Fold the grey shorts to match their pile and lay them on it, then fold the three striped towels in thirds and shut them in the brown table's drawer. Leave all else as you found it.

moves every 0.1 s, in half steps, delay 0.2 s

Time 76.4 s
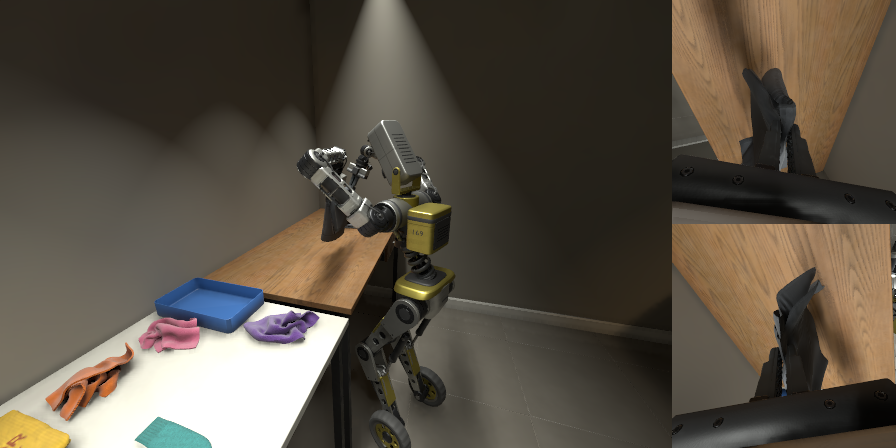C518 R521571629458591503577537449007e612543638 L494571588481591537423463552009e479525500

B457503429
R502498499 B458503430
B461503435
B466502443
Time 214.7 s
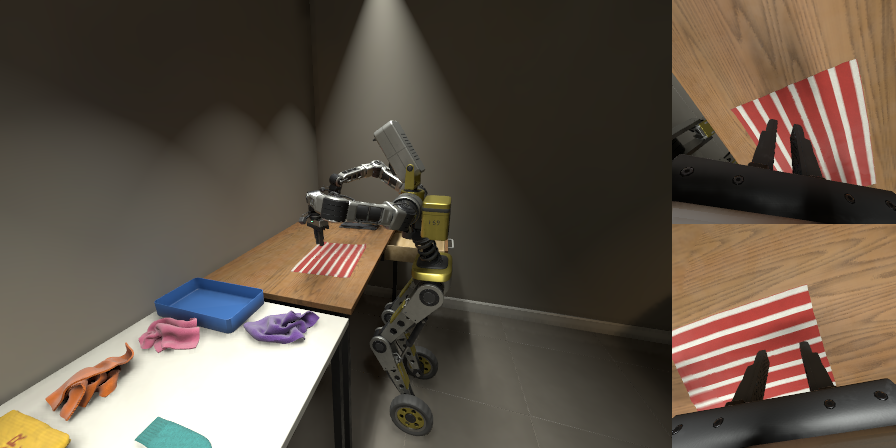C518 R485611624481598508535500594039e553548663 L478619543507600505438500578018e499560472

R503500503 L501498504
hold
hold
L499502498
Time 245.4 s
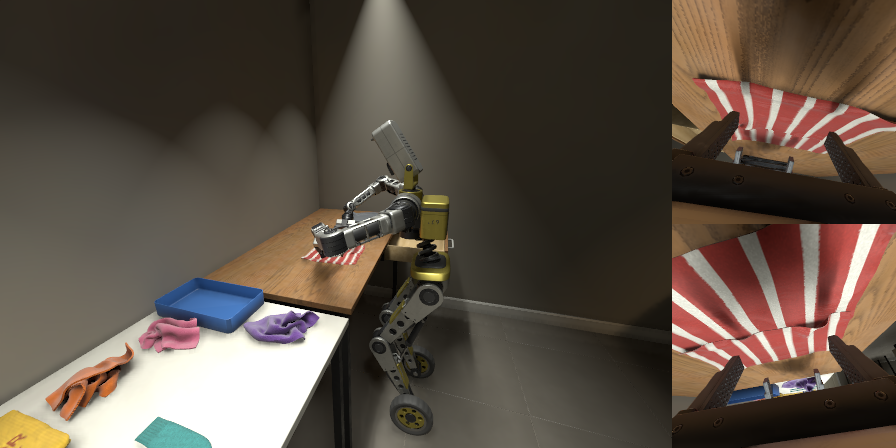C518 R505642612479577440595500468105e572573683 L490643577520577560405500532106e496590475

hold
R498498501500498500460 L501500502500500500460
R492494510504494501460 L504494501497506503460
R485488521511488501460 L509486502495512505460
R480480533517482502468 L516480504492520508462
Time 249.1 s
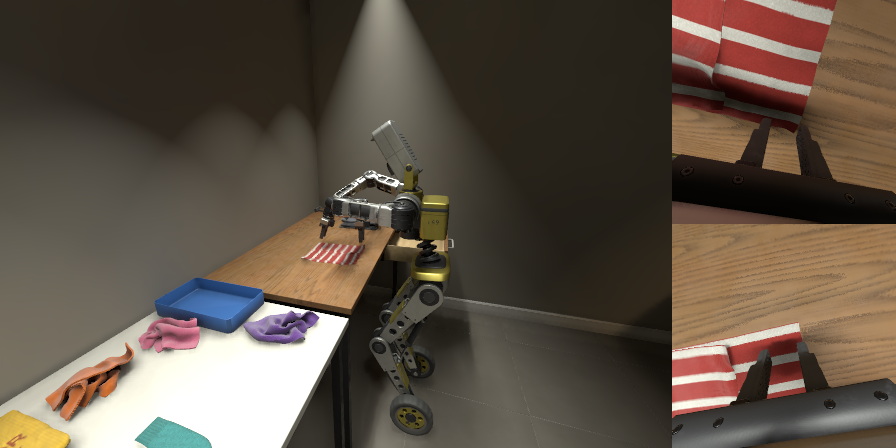C518 R475644641471595509530500595033e550563668 L532645623500600500531500595033e505578557

R500506500 L500506500
R499514502 L498514501
R497524503 L497522503
R497528503 L497528503
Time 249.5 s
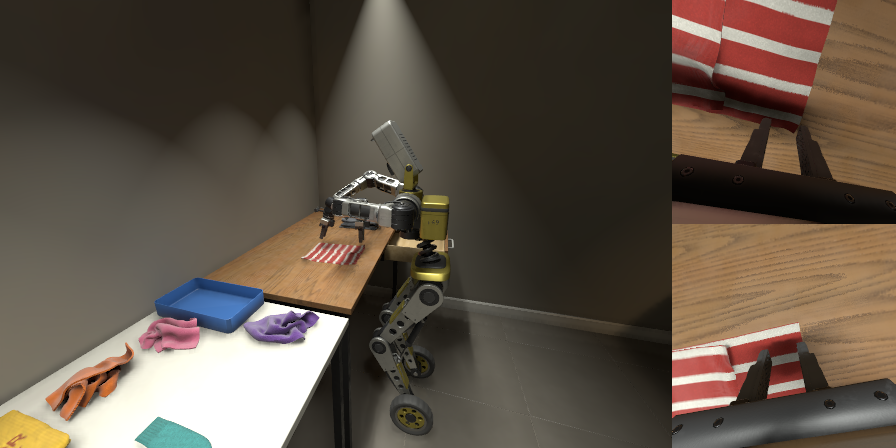C518 R475645641471595509530500595033e549564668 L532646623500600500530500595033e505579557

R497530503 L497530503
R499530502 L497528503499500498500
R499524502 L497522503
R497518503 L498518501
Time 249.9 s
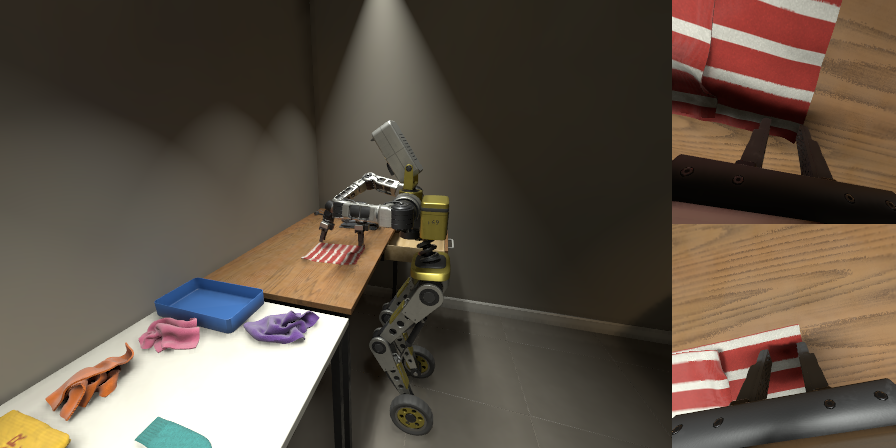C518 R474650641471595509530500595033e548567667 L531651624500600500530500595033e505582558

hold
R500502500
hold
hold
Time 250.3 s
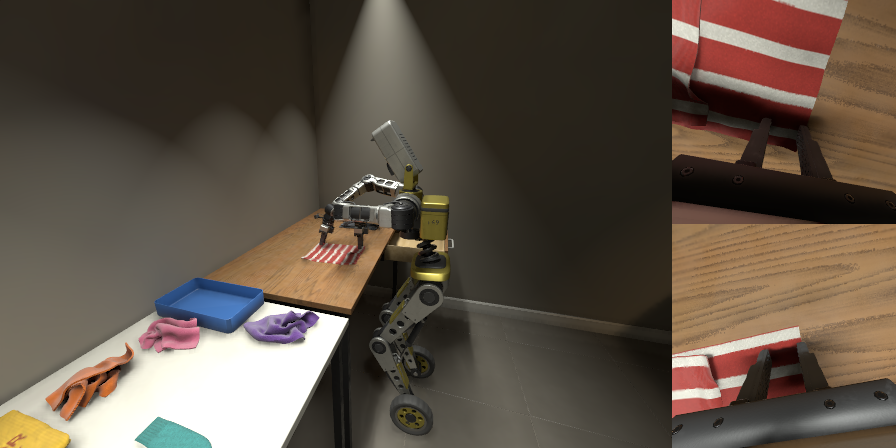C518 R474654642471595509530500595033e547569667 L531655624501600500530500595033e506584558

hold
R500502500500502500500 L500502500
R500504500
R500506500 L500504500
R500508500
R500508500
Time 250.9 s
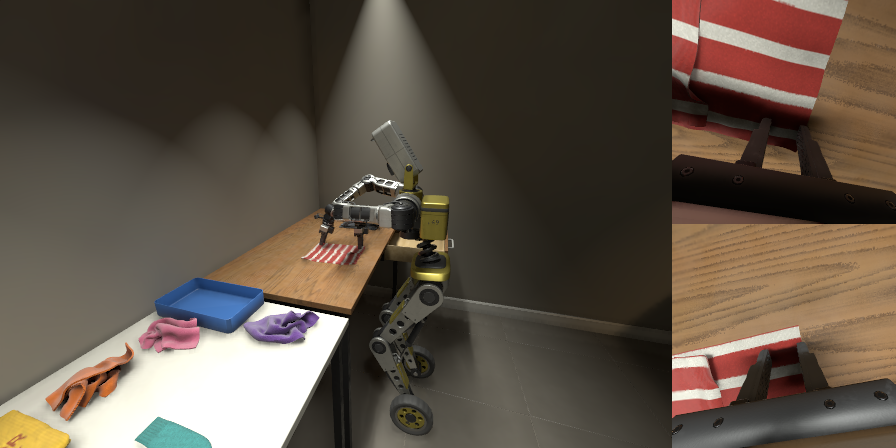C518 R474655642471595510531500595033e547569667 L531655624501600500530500595033e506584558

L500502500
hold
hold
hold
L498502501
L498504501
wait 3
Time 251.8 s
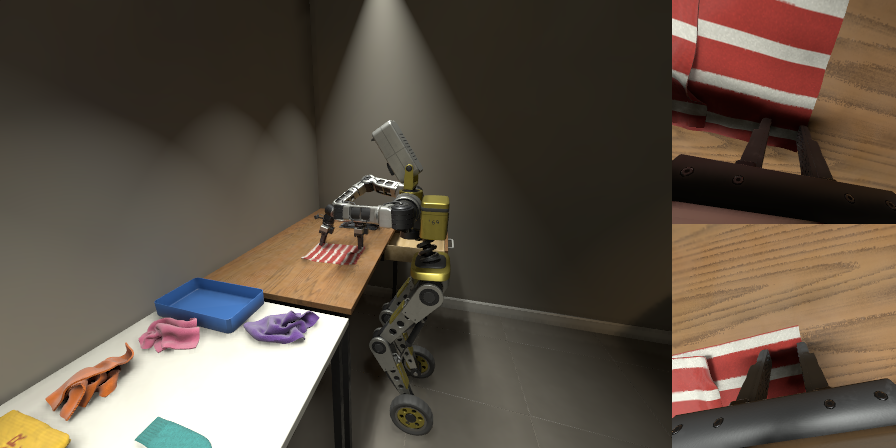C518 R474655642471595510531500595033e547570667 L531655624501600500531500595033e506584558

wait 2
R500506500500500500490 L498504501500500500490
R500506500500500500490 L498504501500500500490
R500508500500498500490 L500504500500500500490
R500508500500498500490 L500504500500498500490
R502508499500500500494 L500504500500500500492
R502506499499500498493 L500504500500500500493
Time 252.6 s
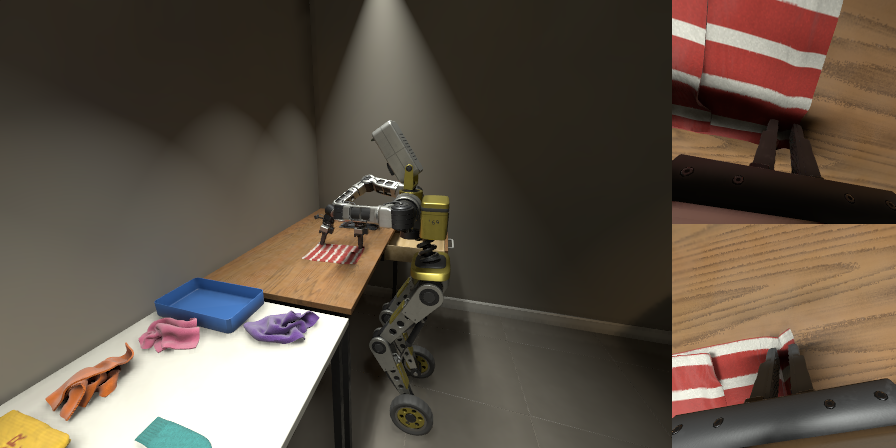C518 R474655642470595510530500595013e547570667 L531655624501600500530500595013e506584558

R500508500
L500504500500500500495
hold
hold
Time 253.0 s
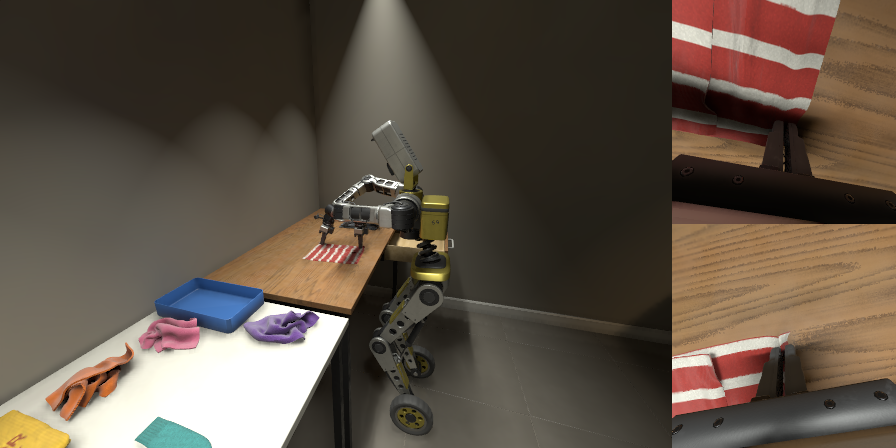C518 R474655642471595510531499595005e547570667 L531655624500600501530499595004e506584558

L500506500
hold
L500504500
hold
hold
hold
L500506500
hold
L500504500
hold
hold
hold
L500506500
hold
hold
L500504500
hold
hold
hold
L500506500
hold
L500504500
hold
hold
L500506500
hold
hold
L500504500
hold
hold
hold
L500506500
hold
hold
L500504500
hold
hold
hold
L500506500
hold
hold
L500504500
hold
hold
L500506500
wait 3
R499498498 L499496496
R498488494500502500500 L498484492
R494474487502502501500 L496470487503500497500
R494462479504502501500 L496464478505500496500
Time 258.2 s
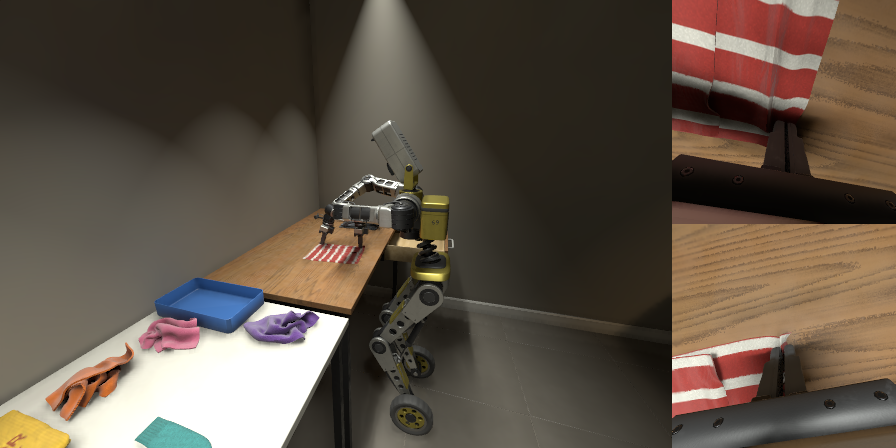C518 R474654641471595510531499595003e547569666 L530654623500600501530499595002e505583557

R493460475508502498495 L495464474506500498500
R491466474510502497500 L493466473508500498500
R490470470510504497500 L491470469509500495500
R488472466510504497500 L490472465509500495500
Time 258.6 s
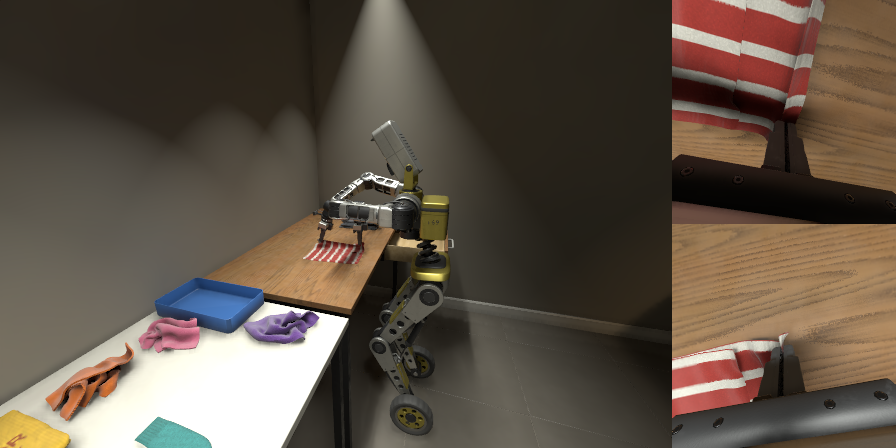C518 R473647637472595514532495595002e545565664 L529647619502600505530495595002e501580552

R488478464510504497500 L490480463512500497500
R488486464512504497500 L490486463513500496500
R487492462513504496500 L487490462513500494500
R487494460515504496500 L487494460515500494500
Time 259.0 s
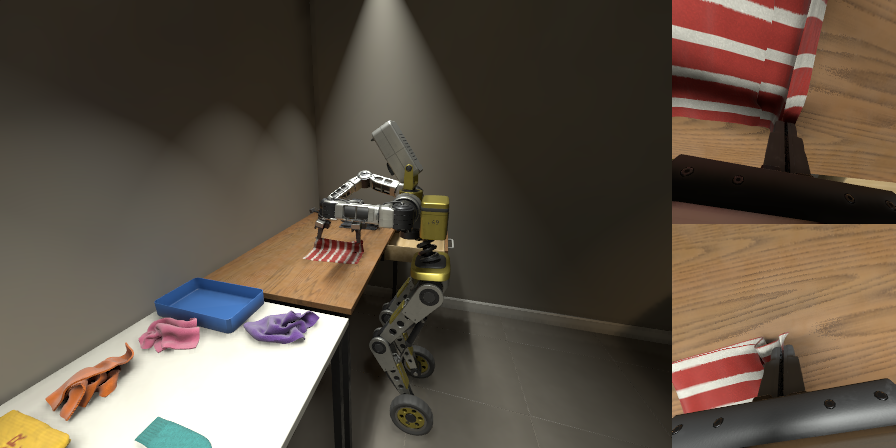C518 R470641629475594524535486593002e538562654 L526641610505599515530484594002e493577538

R486496458517506495500 L489496460517500493500
R486496458517506495500 L489498460515500496500
R487500462515504496500 L489502460515500496500
R488506464513504496500 L489506461515500494500
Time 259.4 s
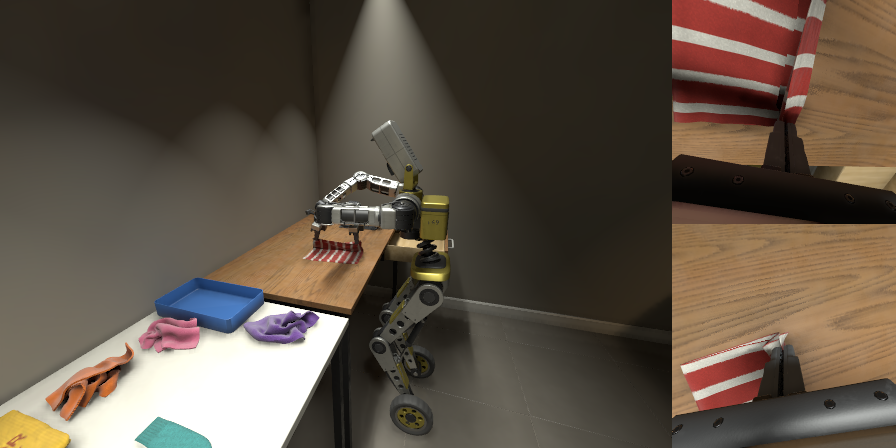C518 R467640621479592534538475589002e533562644 L524640603508596525529473592002e489578526

R488514464513504496500 L490512463513500494500
R488522464513504496500 L490520463513500496500
R488526466513504496500 L490526465513500496500
R488526466512504497500 L490528465513500494500
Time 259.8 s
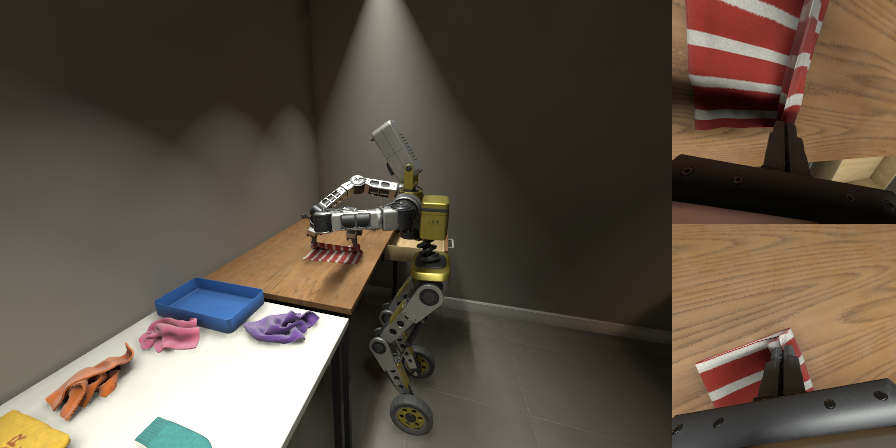C518 R465642612484588544539464585002e527565631 L521642594512593536528463588002e487581511

R488524466512504497500e494548440 L490526465511500495500
R488522466510504499500e495554445 L490524465510500497500
R492520471508502500500e502546454 L493520473508500498500
R495514481506500498500e503534464 L495514481506500498500
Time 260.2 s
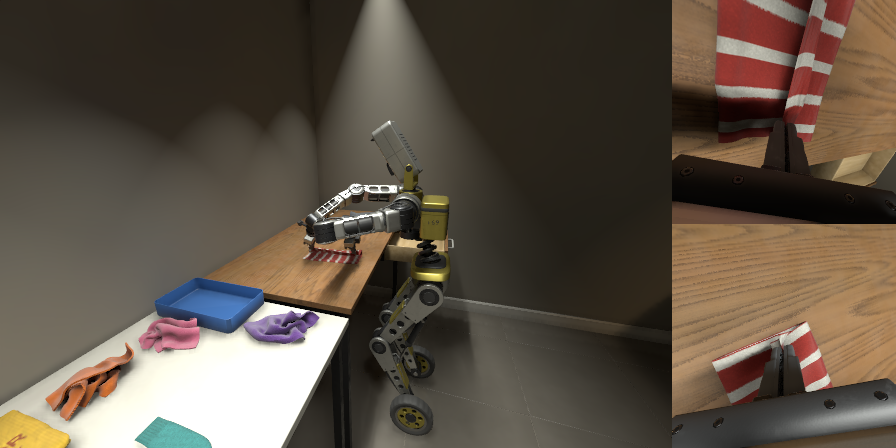C518 R462648604489584553541455579002e524578614 L519648586514588545526453584002e489588493

R496508493e500518479 L497508488
hold
R500500500
hold
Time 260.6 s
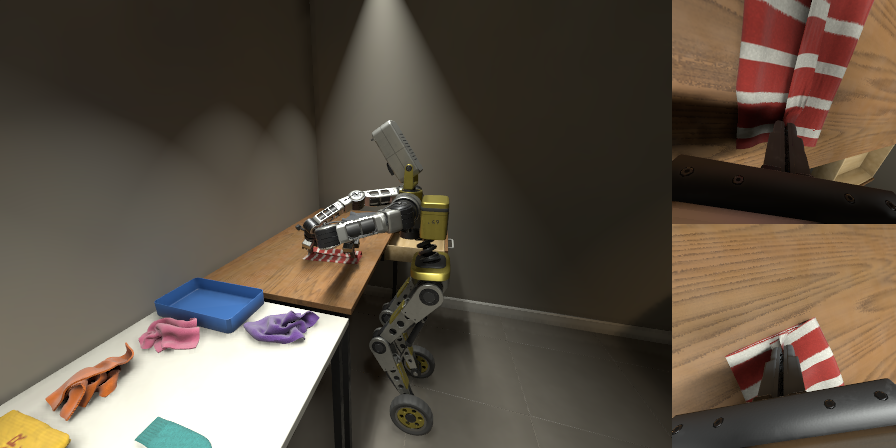C518 R461650601490583555541453578002e524582609 L518650583515587547526450583002e491589488

R500500500500500500540 L500500500499500498540
R498496501496500501540 L500496500494500502540
R498492499490498503539 L500494500488502503539
R499494496483494507500 L499494498483502505500
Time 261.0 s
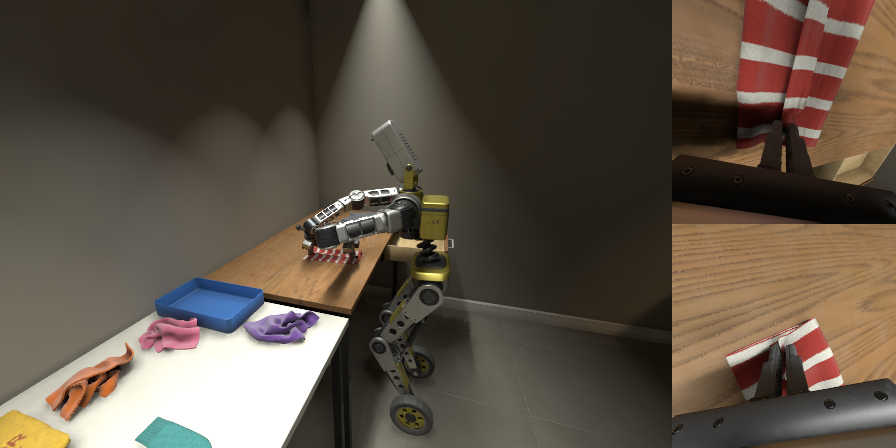C518 R461649601489583554541454579037e524582609 L518650583515588546526452584037e490589489

R498498492479492508500 L498498494479500506500
R496502487477492506500 L495502491475500509500
R495504483475492507500 L494506485475500507500
R495506481475492507500 L492506479475500507500
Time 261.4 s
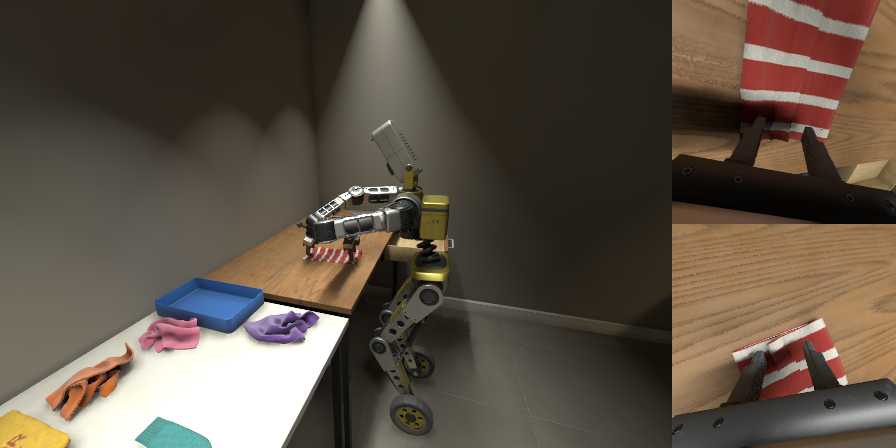C518 R461649600483588543539466585046e524578617 L517649582512593534529464589046e489586495

R494504477477494506500 L493506475477500508500
R491504469483494505500 L492504471483500507500
R488502464488496503500 L490502465487500504500
R488500458492496502500 L486500458488500503500
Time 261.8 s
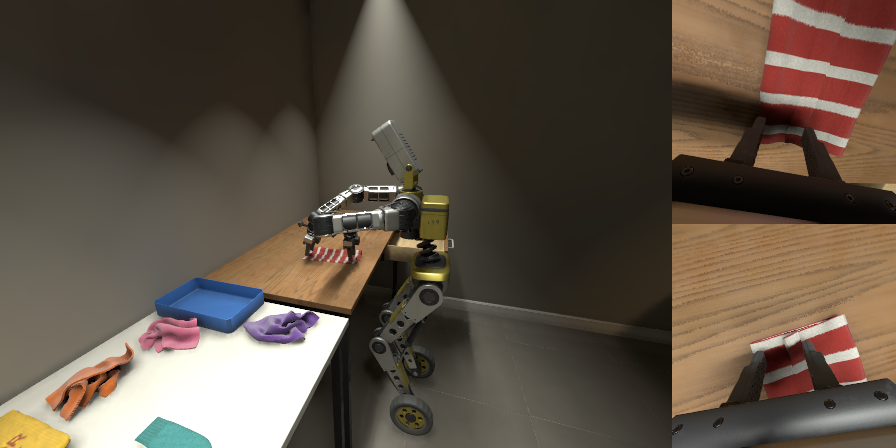C518 R459650594476594525536485592046e525577625 L516650576505599516530483594046e487582502

R488500456492496502500 L486500456490500503500e503484474
R490500465490498503500 L490500465492500502500
R492498479490498503500 L494498477492500502500
R495492491 L497492488492500502500
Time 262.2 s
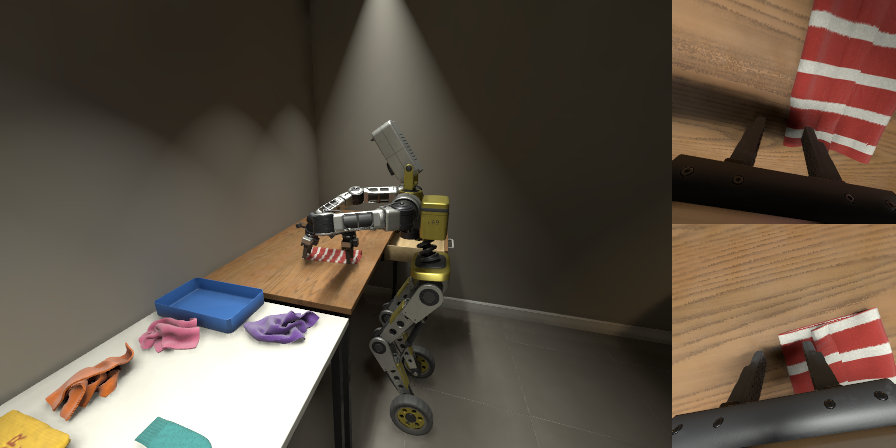C518 R456650586474595518534491594046e524579620 L513650568503600509530491595046e488579497

R499484496496498501500 L501484496494500502500
R499474498495498504500 L502474499494500502500
R501466502495498504500 L502466501494500502500
R501458504496498501500 L502458501496500501500
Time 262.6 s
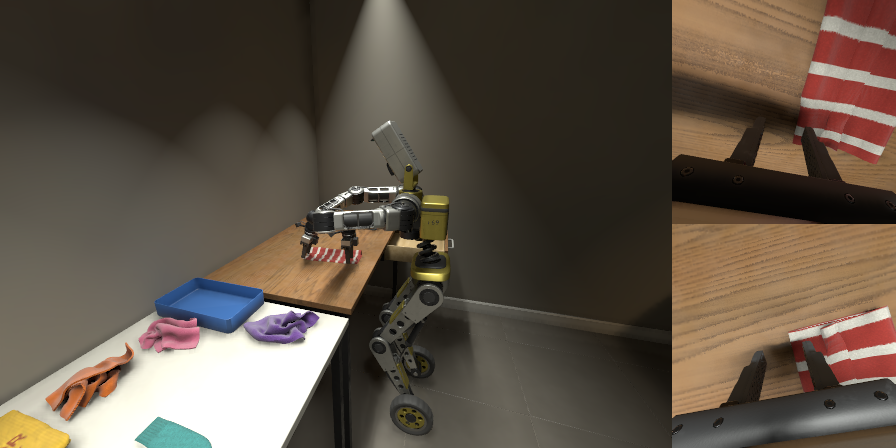C518 R456646584472595514532496595046e525577622 L513647566502600504531496595046e488576498

R501454502496498499500 L502454501496500501500
R501460502496500501500 L502460501496500501500
R501472502498500501500 L503472503496500501500
R501486502 L501486502
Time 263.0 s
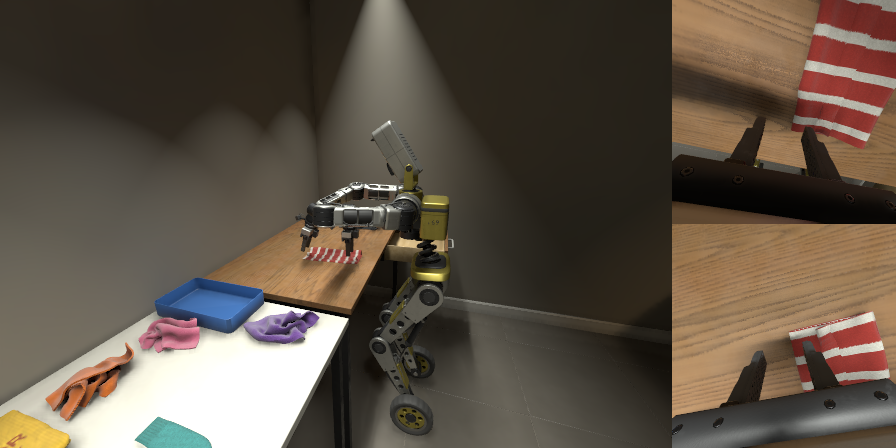C518 R456638585471595511531499595046e525573625 L513639566501600501531499595046e488572499

L500496500
R500500500
L500500500
R501498502498500501540 L498500501500498500540
R506494513498506499540 L494496500501494498540
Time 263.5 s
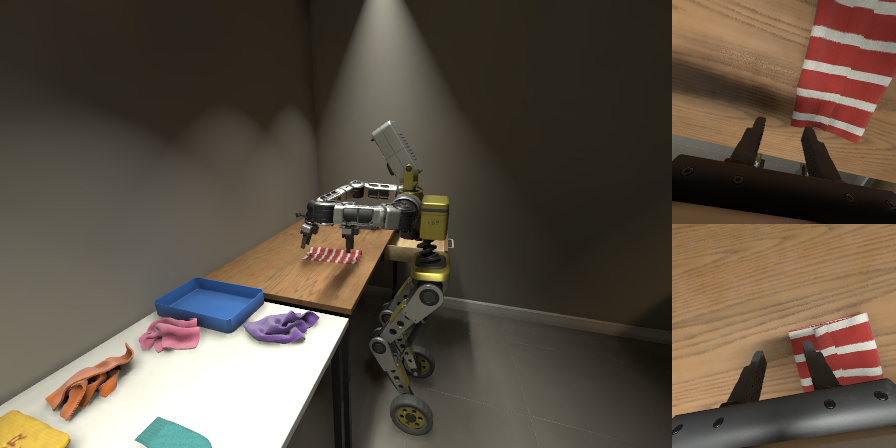C518 R456635585471595510531500595046e526571626 L513636567500600500531500595046e488570500

R512488530496514495540 L489490497500486494540
R519484547493522489524 L484486496500476492524
R524480558490528488500 L481484497502470491500
R529480558488530487500 L479484498501468489500
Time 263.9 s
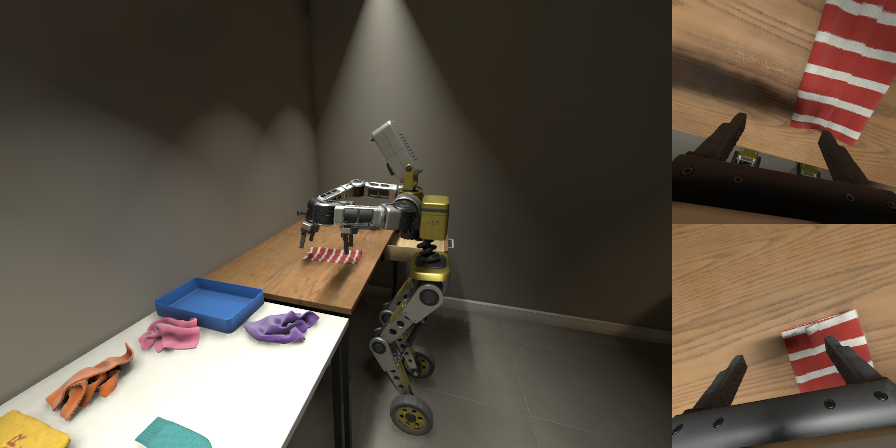C518 R458633589474596510538501593109e526570629 L512634566504600500523499597105e488570499

R531480558488530487500 L479484500501468489500
R530484556490532486500 L480486501501468489500
R528486550490532486500 L482490503501466489500e504494491
R527488544490530486500 L483492505501466489500
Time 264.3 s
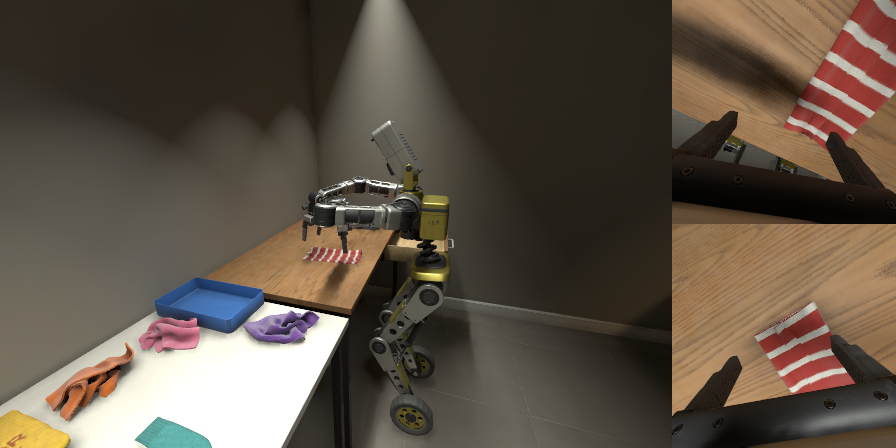C518 R464629602485599506558504581110e530568640 L507631566511599503499497600110e489570494

R525490539490530486500 L481492507501468489500
R524494533488530487500 L483494507501468489500
R522496527488532487500 L483496507501468489500
R522496519488530487500 L484496509501468489500
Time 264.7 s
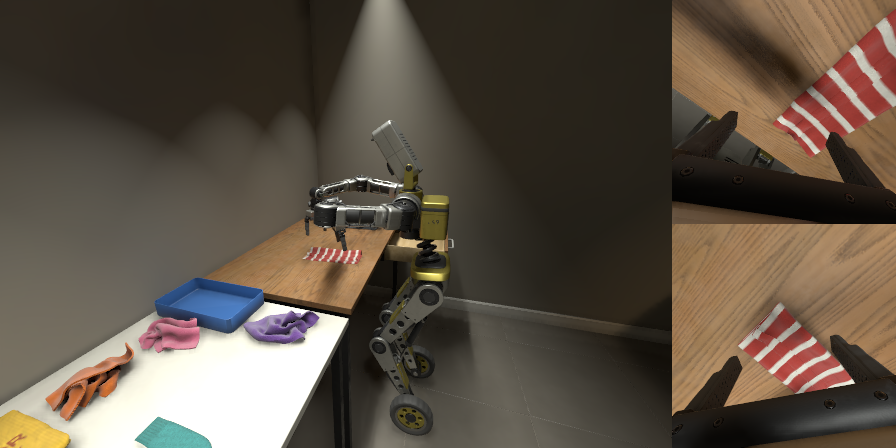C518 R470626611496600500576503565110e534567648 L503629567518598507473498596110e489570492

R518498512489530489500 L484498509504468491500
R518500505483528492500 L485500513508470490500
R520502499480528495500 L484502517512472490500
R524506496479528498500 L483504521512472490500
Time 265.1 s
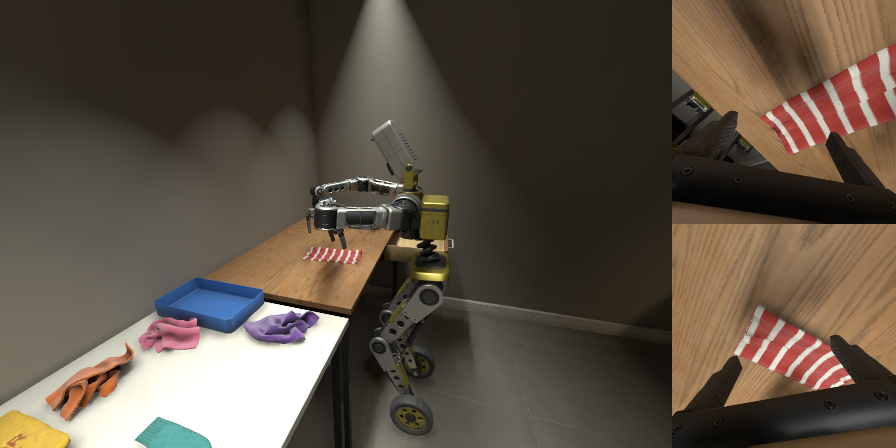C518 R475626615503599490589502545110e536568653 L500628569523596514450499587110e490571490

R527508493479526498500 L486506525512472490500
R529510492477526498500e535510542 L485508529514472490500
R531512491476526496500 L486510531514474490500
R533514491476526496500 L487512535512474490500
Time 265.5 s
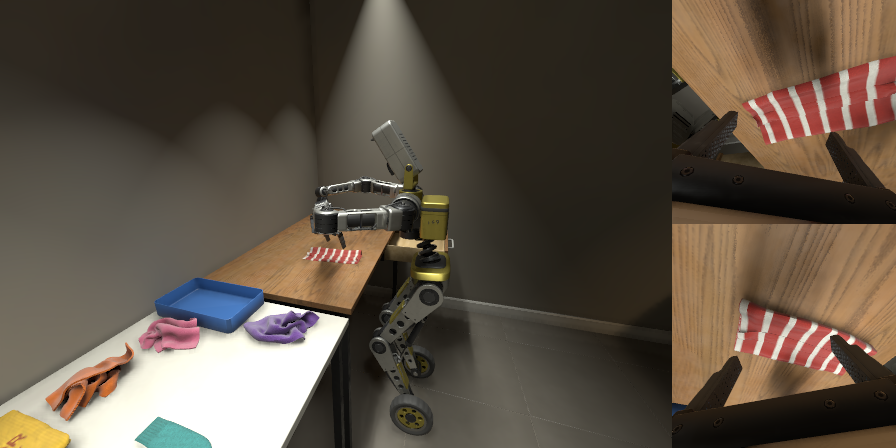C518 R480627614501596473597506525110e542571662 L496629574526592528433496574110e490574487

R533518491479528498500 L489514536512472490500
R531520491479528498500 L492514538512472490500e499510502
R528522490477526498500 L492516538514472490500
R524524489477526498500 L494520537514472490500
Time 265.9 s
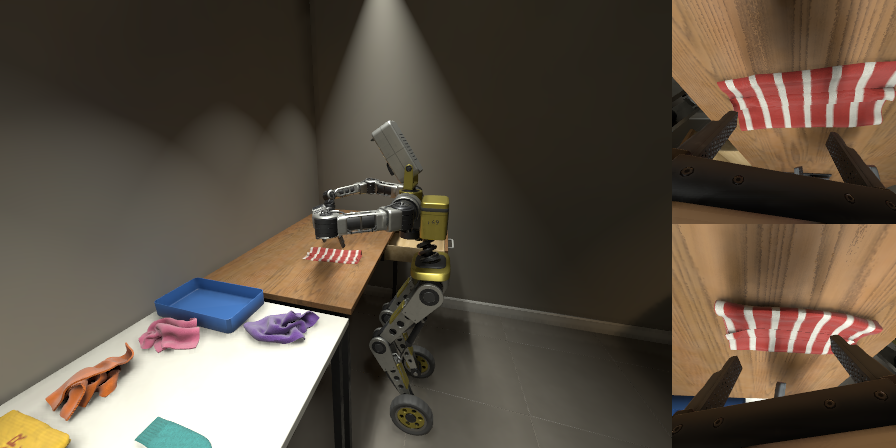C518 R487631612496590458600506503110e551575671 L494632582526587542419496558110e490578487

R520526490478526496500 L497522536512474490500
R512528492478526496500 L501524535512474490500
R507532494479526498500 L501528533512474492500
R502546491485518500500 L504540530509482495500
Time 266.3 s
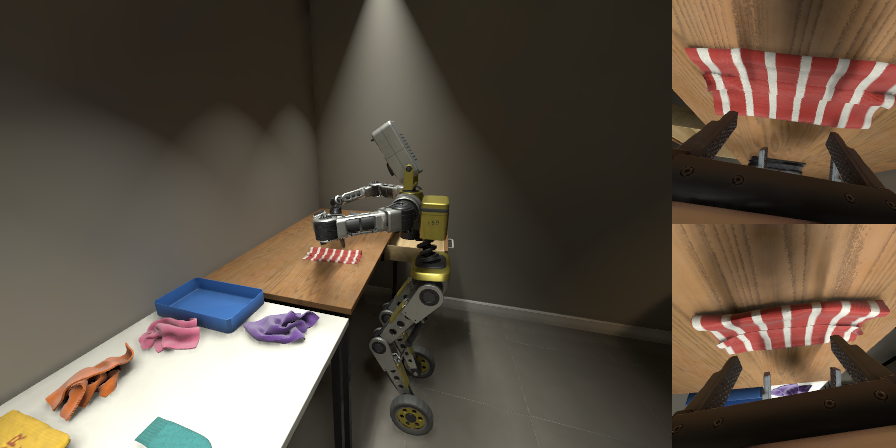C518 R492636610487582444598503482110e559581677 L493636590522580555408498540110e490582489

R499560488494508500500 L507552527503492497500
R496562485 L506554523
R494552487 L507546517
R496528493 L505526509
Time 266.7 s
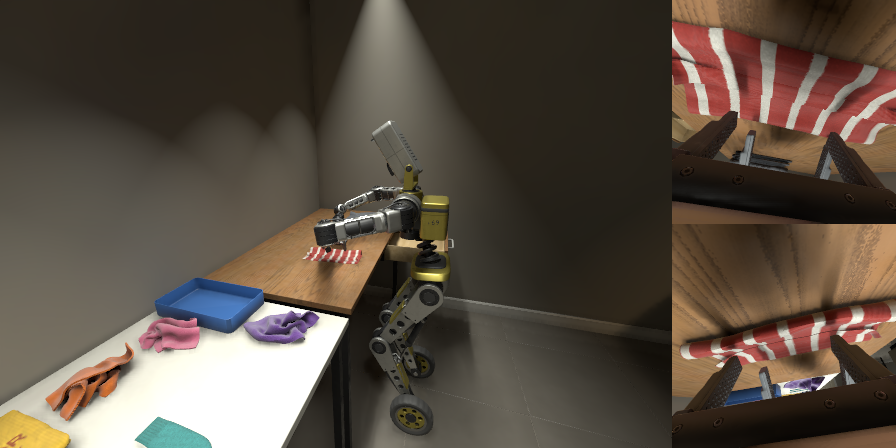C518 R492647607481577439596500471110e563588678 L494646597519577561404500529110e489587492

R499508498
hold
hold
hold
R500500500
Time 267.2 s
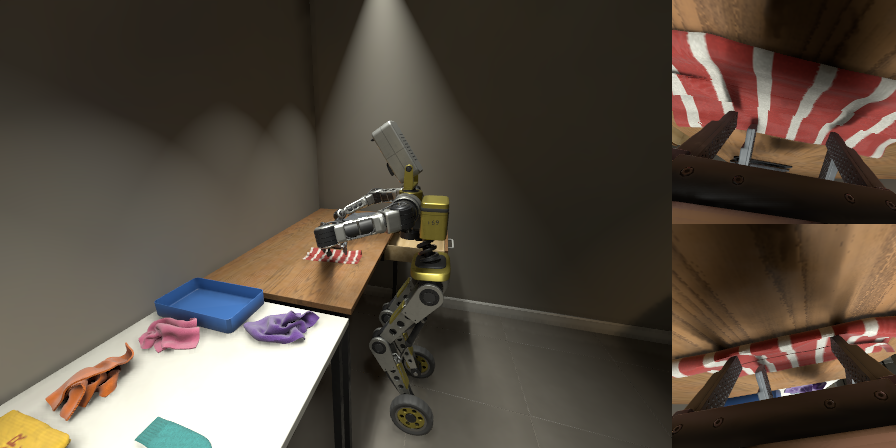C518 R492652606481577439596500471110e561591677 L495651598519577561404500529110e489591495

R500504500
R500508500
R500508500
R500506500
R500508500
R500508500
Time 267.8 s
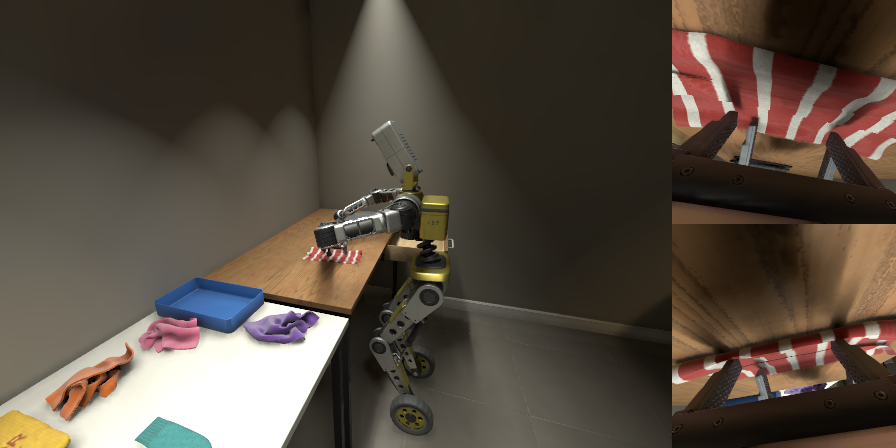C518 R492653606481577439596500471110e561592676 L495651598519577561404500529110e489591495

R500508500
hold
hold
R500510500 L500506500
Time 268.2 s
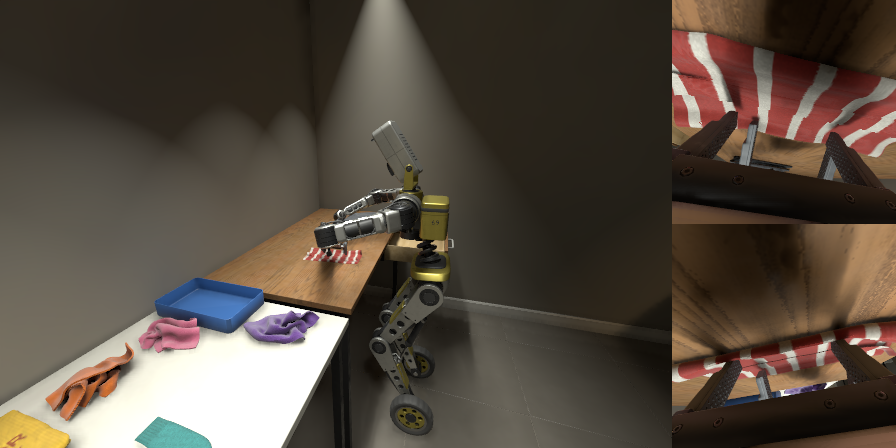C518 R492654606481577439596500471110e561592676 L495651598519577561404500529110e489591495

L500512500
L498514501
L498510501
hold
hold
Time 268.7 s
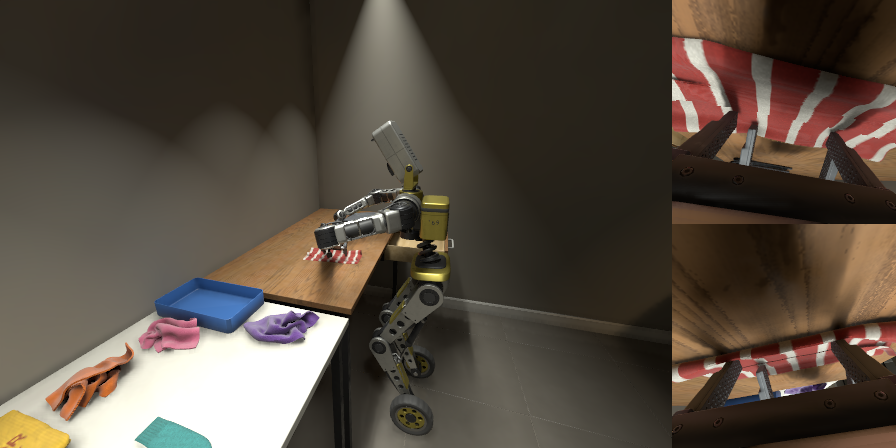C518 R492654606481577438596500471110e561592676 L495653598519577561404500529110e489592495

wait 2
L498502501
L497502497
L497502488
L495502483
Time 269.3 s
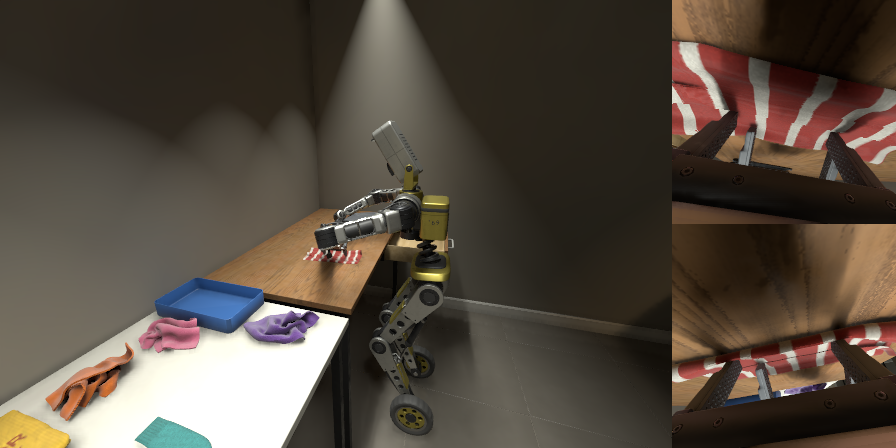C518 R492654606481577438596500471110e561592676 L495653598519577561404500529110e489592495

L495502481
L493502481
L493502481500498500500
L495502481
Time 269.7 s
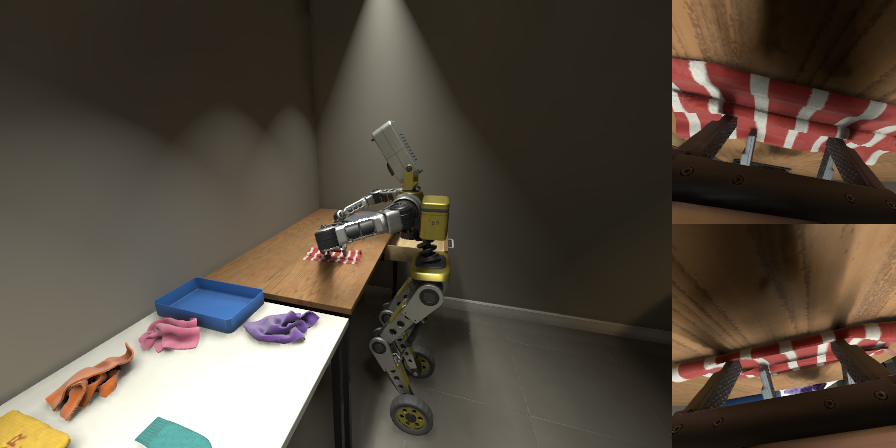C518 R492654606481577438596500471110e561592676 L494654595519577561404500529110e490592492

L495504481500500500500
L493504481
L493502481
L492504479
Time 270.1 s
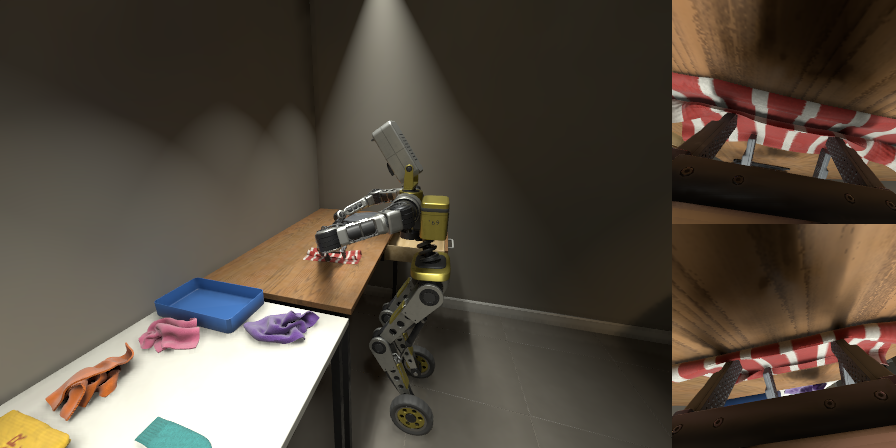C518 R492654606481576438596500471110e561592676 L492654590518576562404500528110e491592487

L492504479
L494504477
L494504477
R501512504 L493504475
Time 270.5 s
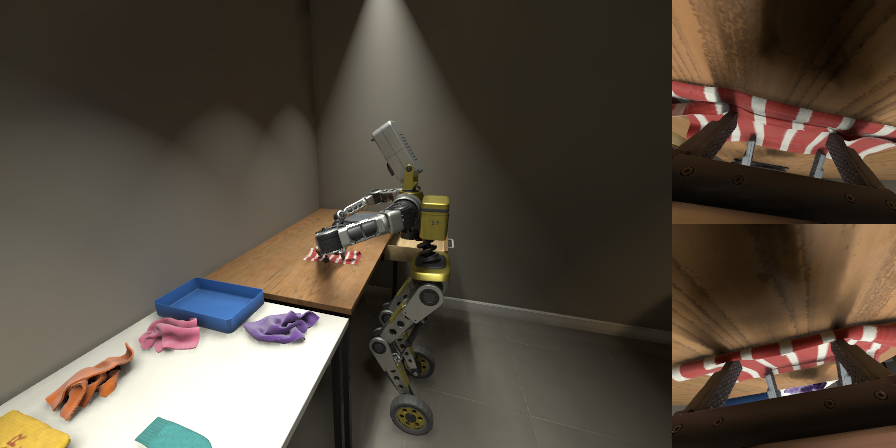C518 R491654606481576438596500471110e561593676 L491653587518576563404500528109e492592485

R501512504 L494504477
L495504483
hold
hold
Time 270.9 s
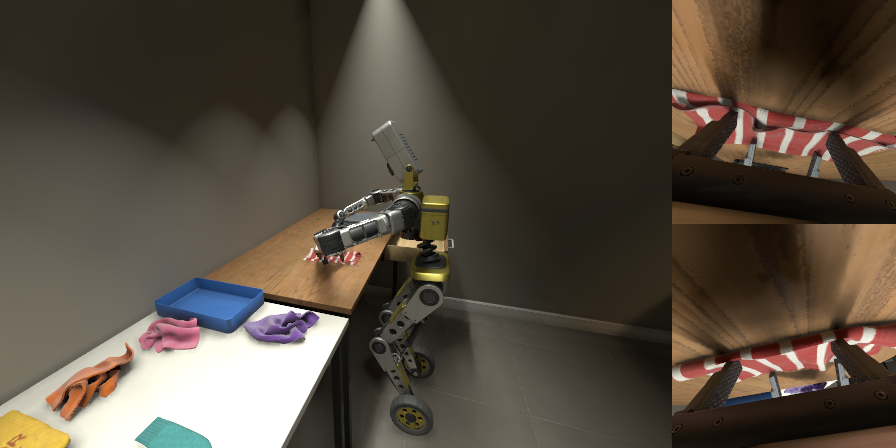C518 R491654606481576438596500471110e561593676 L490654583518576562404500528110e494592481

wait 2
R503502503 L498494499
R504490505 L497482497
R502472506 L499466496
R501458504 L501458496500502500500
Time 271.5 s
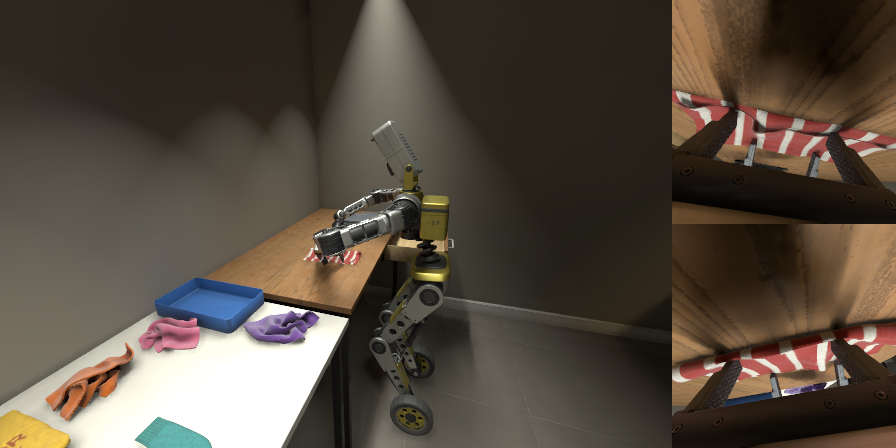C518 R492653606481577438596500471110e561592676 L490653582518577562404500528110e494592480

R501462504 L499464496
R501474504 L499476498
R501488502 L500488500
L500496500
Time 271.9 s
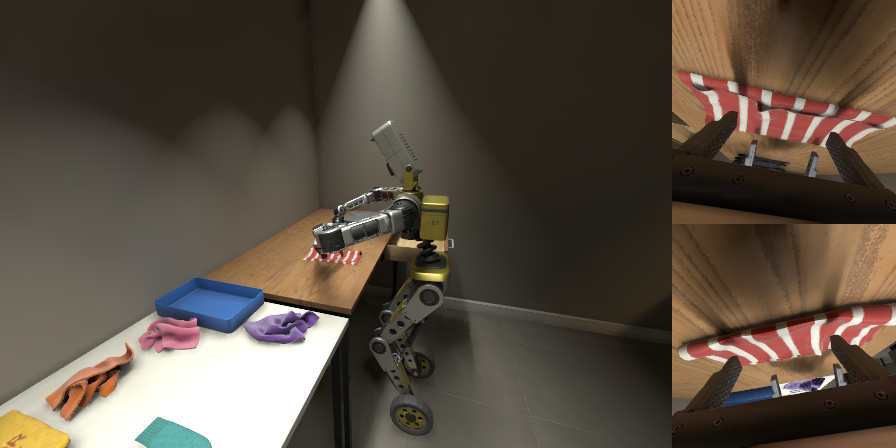C518 R492645607481577439596500471110e563589678 L490645581519577561404500529110e494588478

hold
hold
R517482502506500498460 L480484495494500502460
R537464504511500495460 L458466491487500504460
R555448505519500495460 L442448491481500505460
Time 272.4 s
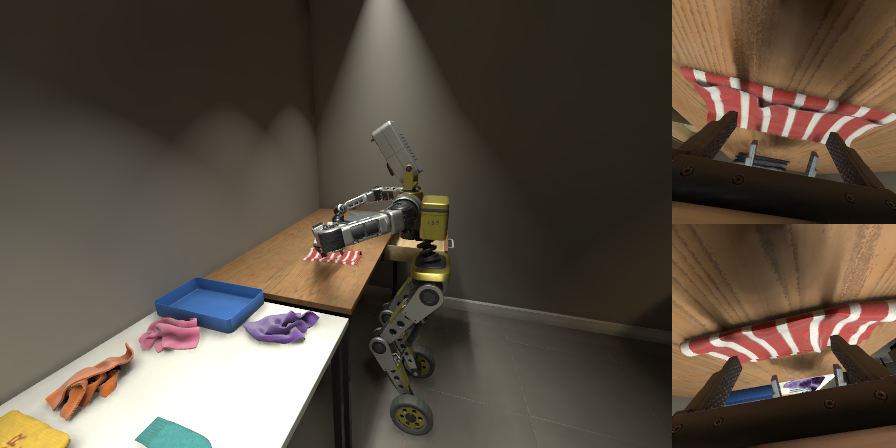C518 R492645607481577439596500471110e563588678 L490644581519577561404500529110e494588478

R567442502525498493476 L432444496477500506477
R565446496525500491500e512442505 L432450500474500509500e481452551
R559460494525500491500 L439462504474500509500e481452559
R551478490526498491500 L447480511471500508500
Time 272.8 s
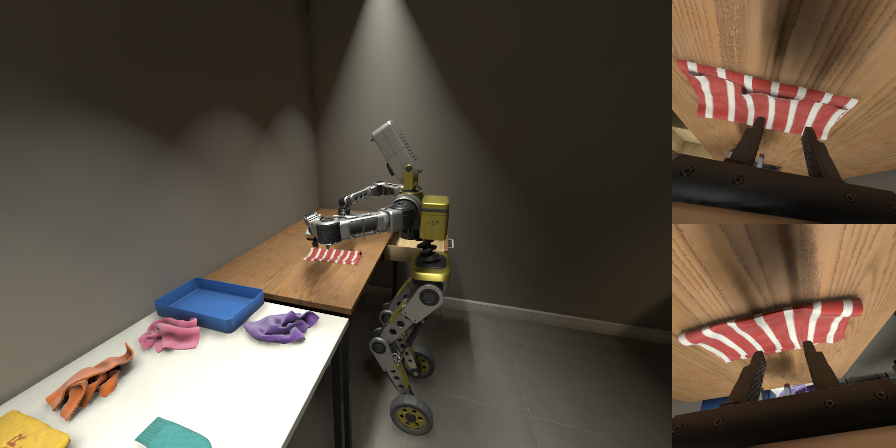C518 R503634608484585450596501471046e567579681 L478634579516585551404500529046e491581483

R545494483528498490500 L456494514471500508500
R535504470531500491500 L466504528470500510500
R525510456533500491500 L477512544468500511500
R516518439532500489500 L488520561467500509500
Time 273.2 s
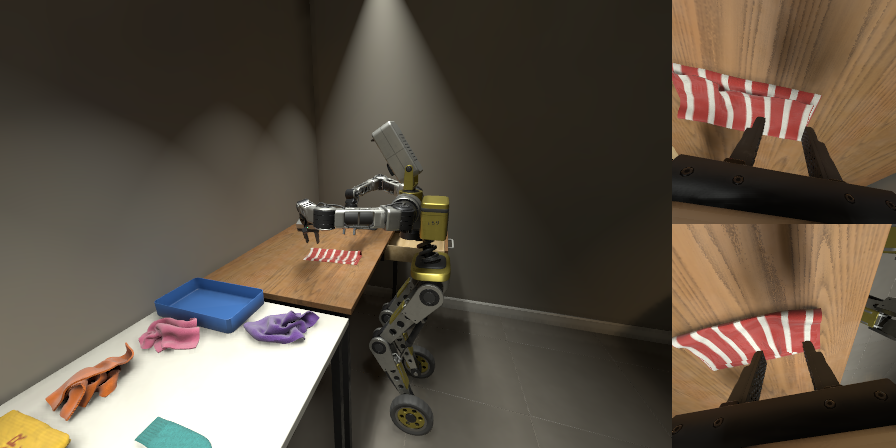C518 R516629604491595471596500471046e561568677 L465629582509595529404500529046e487571502

R507526429530500490500 L494528570469500509500
R501528435525500493500 L501528564475500509500
R499524451517500495500 L505524548483500507500
R500514471510500497500 L505514526491500505500
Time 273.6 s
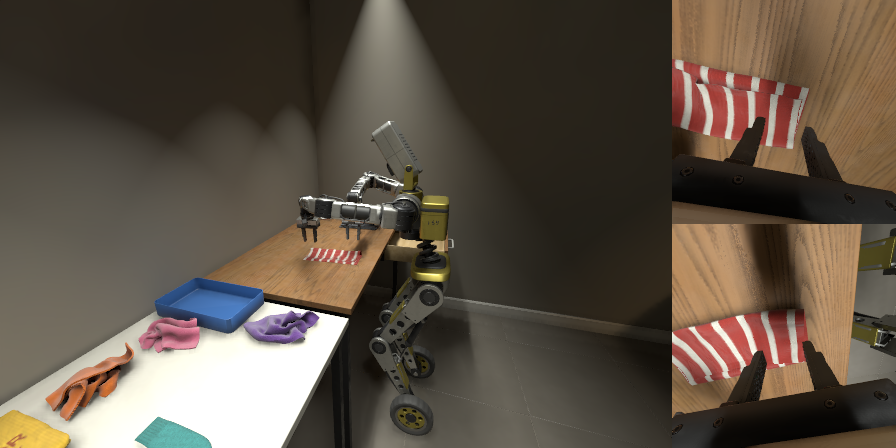C518 R519633593498600492596499472046e545564663 L463633594503600508404501529046e489571523

hold
hold
hold
hold
